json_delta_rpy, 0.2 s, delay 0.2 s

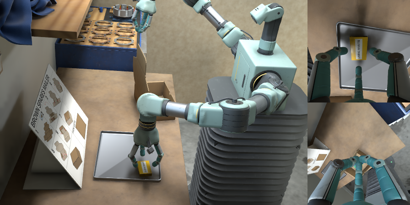R 553 -229 1160, 26 6 -96, -95 -19 -26, 0, tips 0 -6 146, 7 5 147, -7 5 147. L 529 381 891, 0 0 -100, 80 60 0, 61, tips 0 38 147, 34 -19 147, -34 -20 147. Base. Camera 618 1448 1787, -8 -85 -52, -100 5 8

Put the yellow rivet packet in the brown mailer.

{"left": {"position": {"x": -0.2, "y": 0.3, "z": -2.6}, "grip": 0.32, "thumb": {"thumb_x": 0.0, "thumb_y": -3.2, "thumb_z": 0.8}, "index": {"index_x": -2.8, "index_y": 0.6, "index_z": 0.8}, "middle": {"middle_x": 2.7, "middle_y": 1.7, "middle_z": 0.9}}}
